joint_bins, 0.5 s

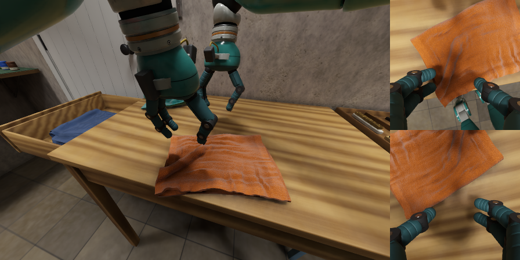R joints 84 22 -57 48 80 -99 -20, 547 -64 911, -18 4 -98, 48 87 -5, 55, tips 0 -36 145, 12 35 146, -12 35 147. L joints 62 32 -50 114 58 -100 141, 403 19 912, 19 -16 -97, -49 -87 5, 54, tips 0 36 145, 12 -35 146, -12 -35 146. Torso joints 485. Base. Head 0 34. Camera 196 0 1060, 83 0 -56, 0 -100 0

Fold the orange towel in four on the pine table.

128 128 128 130 128 128 129 111 128 128 128 128 128 128 128 128 128 128 128 128 129 128 128 128 111 128 128 128 128 128 128 128 128 128 128 153 94 169 128 128
